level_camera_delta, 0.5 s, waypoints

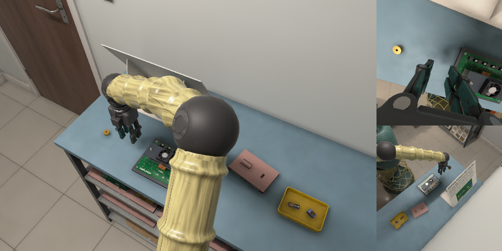R -233 902 662, 1 100 -1, 88 -1 -47, 37. Base. Camera 997, -2 79 61, 100 3 0

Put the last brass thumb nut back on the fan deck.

R391535566501427501500 B500500500
